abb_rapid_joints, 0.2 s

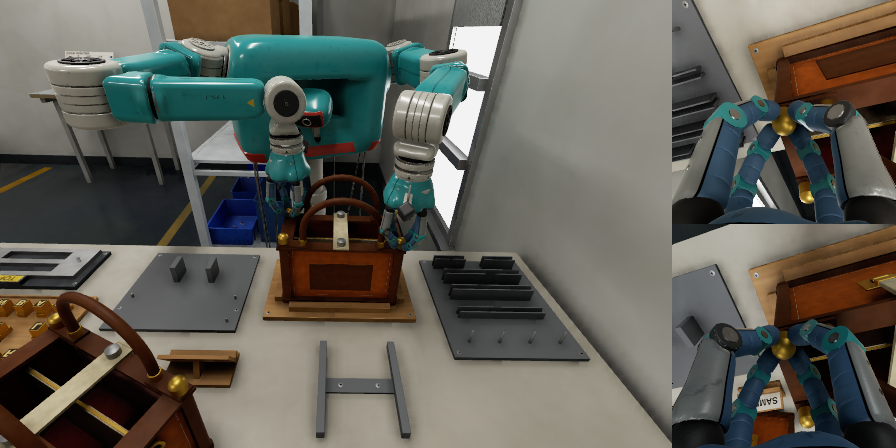R joints 76 52 -70 119 87 -89 75, 380 -162 991, 0 0 -100, 99 13 0, 13, tips 0 -14 122, 13 0 123, 0 13 123, -13 0 123. L joints 95 8 -83 39 -81 84 -34, 554 -8 991, -1 0 -100, 12 -99 0, 14, tips 0 14 123, 13 0 123, 0 -13 123, -13 0 124. Torso joints 491. Base. Camera 928 -299 1306, -78 34 -53, 39 92 3
T_ROB_R: MoveAbsJ [76.3,51.9,-70.3,118.8,87.3,-88.5,74.6], vmax, fine, tool0;
T_ROB_R: g_MoveTo 13.4;
T_ROB_R: Set_thumb [0.0,-13.7,122.0];
T_ROB_R: Set_index [13.3,0.0,122.7];
T_ROB_R: Set_middle [0.0,13.0,122.8];
T_ROB_R: Set_ring [-13.3,0.0,122.6];
T_ROB_L: MoveAbsJ [94.8,7.8,-82.8,39.4,-81.0,84.3,-33.8], vmax, fine, tool0;
T_ROB_L: g_MoveTo 13.5;
T_ROB_L: Set_thumb [0.0,13.5,123.0];
T_ROB_L: Set_index [13.5,0.0,123.2];
T_ROB_L: Set_middle [0.0,-13.4,122.8];
T_ROB_L: Set_ring [-13.3,0.0,123.6];
Set_torso [491.2];
Set_base [0.0,0.0,0.0];

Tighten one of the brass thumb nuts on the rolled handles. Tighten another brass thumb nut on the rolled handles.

T_ROB_R: MoveAbsJ [76.4,52.0,-70.2,118.8,87.5,-88.6,74.6], vmax, fine, tool0;
T_ROB_R: g_MoveTo 17.5;
T_ROB_R: Set_thumb [0.0,-16.7,122.0];
T_ROB_R: Set_index [16.3,0.0,122.7];
T_ROB_R: Set_middle [0.0,16.0,122.8];
T_ROB_R: Set_ring [-16.3,0.0,122.6];
T_ROB_L: MoveAbsJ [94.8,7.8,-82.9,39.5,-81.1,84.3,-34.0], vmax, fine, tool0;
T_ROB_L: g_MoveTo 17.7;
T_ROB_L: Set_thumb [0.0,16.5,122.0];
T_ROB_L: Set_index [16.5,0.0,122.2];
T_ROB_L: Set_middle [0.0,-16.4,121.8];
T_ROB_L: Set_ring [-16.3,0.0,122.6];
Set_base [-0.2,0.0,0.0];
